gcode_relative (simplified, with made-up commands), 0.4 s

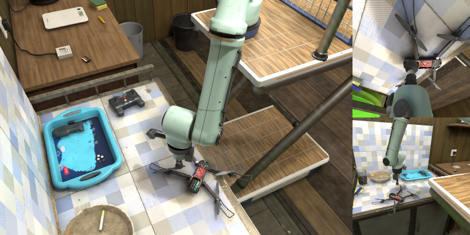R 662 299 787, 0 0 -100, -63 -78 0, 40. Camera 872 731 1533, -28 -61 -74, -91 42 0

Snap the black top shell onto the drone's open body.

G91 G1 X69.6 Y-85.8 Z0.8 A0.1 B0.0 C-1.9 S40.0
